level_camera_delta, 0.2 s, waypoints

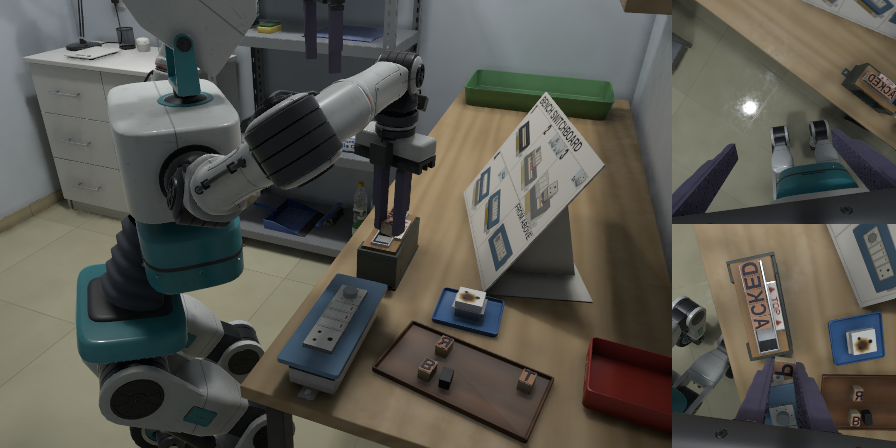R 96 457 819, 0 100 0, 75 0 -66, 27. L -27 256 1166, 0 100 0, 38 0 -93, 128. Base. Camera 595, 0 49 87, 100 -1 0

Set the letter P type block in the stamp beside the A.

R497502529500469500492 L500500500500500500500 B500500500
